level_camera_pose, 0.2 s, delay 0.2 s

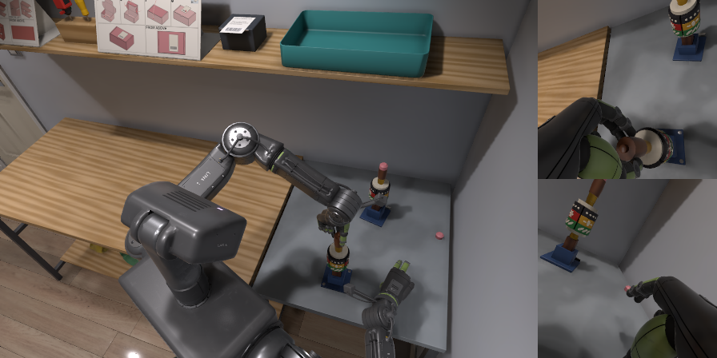R 277 1059 539, 22 86 47, 60 -49 63, 96, tips 15 -12 123, 24 106 124, 6 106 125, -10 40 66, -21 39 59. L 112 879 586, 6 97 -25, 22 -26 -94, 26, tips 15 -29 124, 24 -70 125, 6 -70 125, -10 -40 65, -21 -39 59. Base. Camera 1889, -8 72 69, 99 11 0
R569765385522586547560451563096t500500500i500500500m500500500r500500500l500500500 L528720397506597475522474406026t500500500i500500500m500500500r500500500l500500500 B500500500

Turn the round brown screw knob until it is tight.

Rt500500499r500500499 L528720396502597474504474404010t501486496i499508498m500510497r500500496l501499496
